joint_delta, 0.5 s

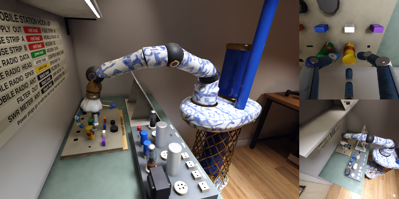R joints -14 64 -47 62 48 58 -75, 711 -91 92, 21 -6 -98, 69 71 10, 45, tips 0 -31 147, 26 15 147, -27 15 146. Torso joints 577. Base. Camera 756 566 497, -45 -80 -40, -88 48 3

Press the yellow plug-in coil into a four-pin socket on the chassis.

R504514512506505478495500t500501499i500500500m500500500 B500500500
